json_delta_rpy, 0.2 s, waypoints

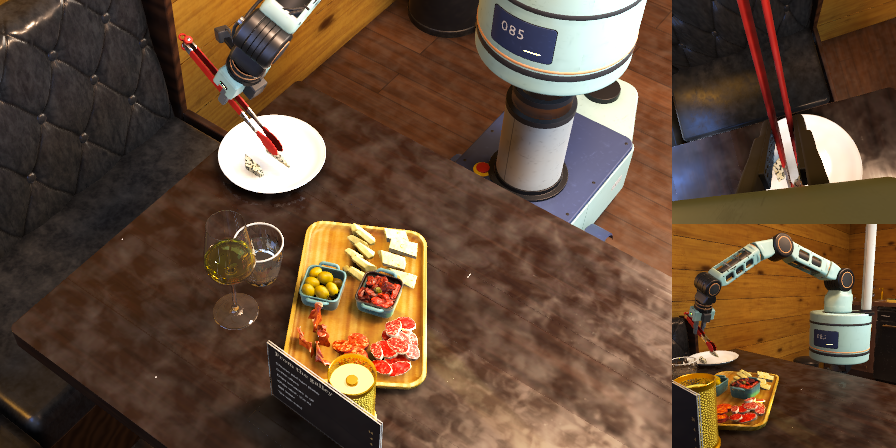R 715 -298 102, -5 -47 -88, -100 10 0, 18. Camera 1748 751 1475, -51 -39 -76, -61 79 0

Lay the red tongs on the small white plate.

{"arm": {"position": {"x": -0.1, "y": 1.5, "z": -18.4}, "grip": 0.17}}
